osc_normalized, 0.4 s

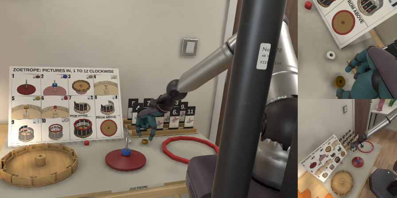R 569 247 46, 1 0 -100, 66 75 0, 23, tips 15 21 124, 15 74 126, 6 43 74, -10 41 66, -21 39 59. Base. Camera -407 314 460, 96 -7 -26, -5 -100 8

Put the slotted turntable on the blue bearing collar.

[0.000, 0.000, 0.000, 0.000, 0.000, 0.000, 0.37, 0.000, -0.051, 0.009, 0.010, 0.059, 0.009, -0.003, 0.011, 0.082, 0.000, 0.000, 0.000, 0.000, 0.000, 0.000, 0.000, 0.000, 0.000]
